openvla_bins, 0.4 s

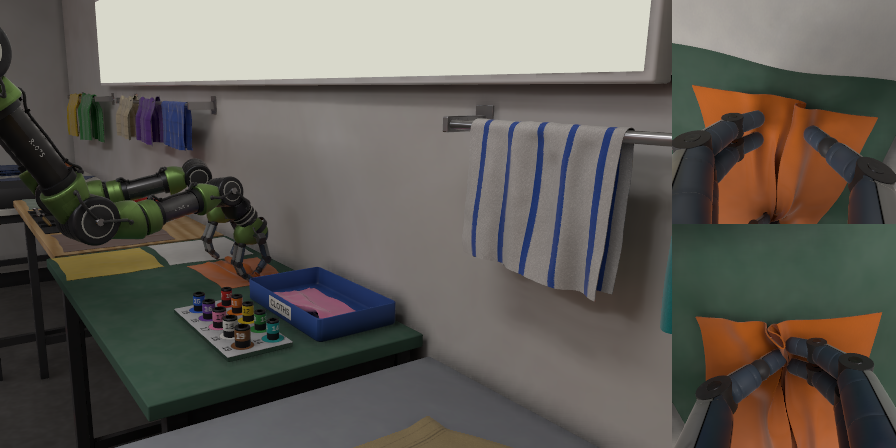R -216 133 1610, -1 98 21, -85 11 -52, 0, tips 0 -7 143, 12 10 144, -12 9 145. L -315 78 1760, 0 98 21, 84 -11 54, 38, tips 0 28 145, 12 -27 146, -12 -27 146. Base. Camera 487, 0 -98 -21

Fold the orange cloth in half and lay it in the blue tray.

128 128 128 128 128 128 0 128 128 128 128 128 128 128 128 128 131 137 131 128 128 128 76 128 128 128 128 128 128 128 128 128 128 128 128
